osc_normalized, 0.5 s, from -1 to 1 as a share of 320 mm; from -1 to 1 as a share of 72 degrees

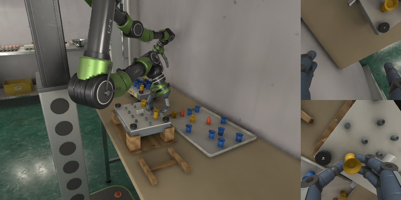R 278 -142 128, -10 9 -99, -65 75 14, 12, tips 0 -16 143, 12 15 146, -12 11 145. L 647 450 194, 0 0 -100, -77 64 1, 126, tips 0 75 145, 12 -74 147, -12 -74 147. Base. Camera -156 -851 535, 45 80 -38, 87 -49 1

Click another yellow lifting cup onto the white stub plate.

[-0.001, 0.000, -0.030, 0.000, 0.000, 0.000, 1.00, 0.000, 0.005, -0.005, 0.000, 0.006, 0.009, 0.000, 0.000, 0.000, -0.001, 0.001, 0.000, 0.000, 0.000, 0.000, -1.00, 0.000, 0.000, 0.000, 0.000, 0.000, 0.000, 0.000, 0.000, 0.000, 0.000, 0.000, 0.000]
